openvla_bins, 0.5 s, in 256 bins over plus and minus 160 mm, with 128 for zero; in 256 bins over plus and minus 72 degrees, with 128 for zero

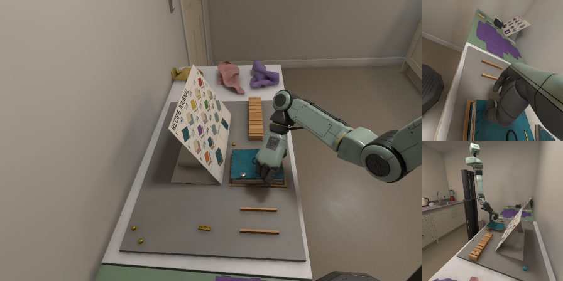R 211 129 961, 7 75 65, -52 59 -62, 13, tips 23 34 130, 23 78 131, 8 52 89, -13 48 80. Base. Camera 817, -8 -74 -67

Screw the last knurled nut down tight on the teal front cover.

130 132 145 128 126 127 27 132 129 128 128 128 128 128 128 128 128 128 128 128 128 128
